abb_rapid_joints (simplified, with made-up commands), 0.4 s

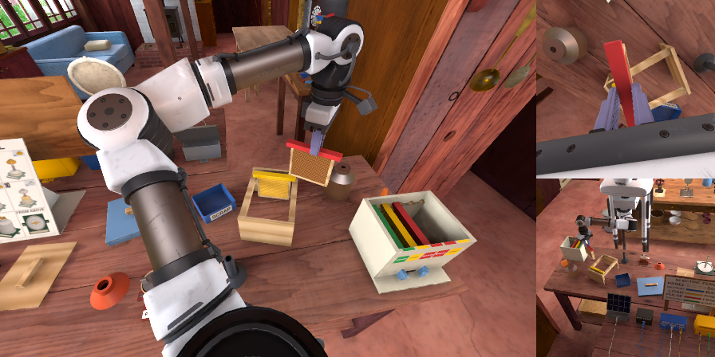R joints -30 114 75 101 -116 -99 -130, 650 -204 287, 0 0 -100, -80 60 0, 18. Torso joints 665. Base. Camera 251 -14 599, 70 -12 -70, -17 -99 0
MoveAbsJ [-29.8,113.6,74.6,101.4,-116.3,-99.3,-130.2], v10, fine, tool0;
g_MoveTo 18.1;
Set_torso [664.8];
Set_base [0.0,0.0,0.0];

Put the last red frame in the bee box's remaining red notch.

MoveAbsJ [-17.6,113.8,74.7,101.4,-116.5,-98.9,-123.9], v300, fine, tool0;
g_MoveTo 12.4;
Set_base [0.0,-0.2,0.0];
